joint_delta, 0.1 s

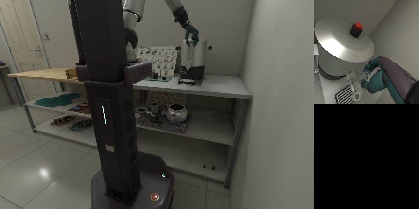R joints 34 22 19 94 -44 42 63, 559 -229 1051, 0 0 -100, 60 -80 0, 20, tips 15 30 124, 23 65 125, 6 64 124, -10 40 64, -22 39 58. Torso joints 664. Base. Camera -598 -419 1044, 86 35 -37, 37 -93 -2

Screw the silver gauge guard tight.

R409551453421466692763484t501515495i499492498m500494497r500500497l501500497 B500500500
